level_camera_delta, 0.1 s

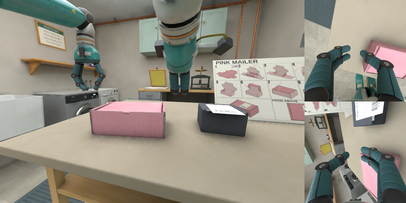R 82 1 317, 26 54 80, -17 84 -51, 28, tips 0 -23 145, 12 21 146, -12 22 146. L -244 21 442, 1 100 -1, 100 -1 9, 23, tips 0 21 145, 12 -19 146, -12 -20 146. Base. Head -4 10. Camera 160, 0 18 98, 100 0 0

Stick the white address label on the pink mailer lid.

R500499498500500500501t500500500i500500500m500500500 L500499498500500500501t500500500i500500500m500500500 B464489446
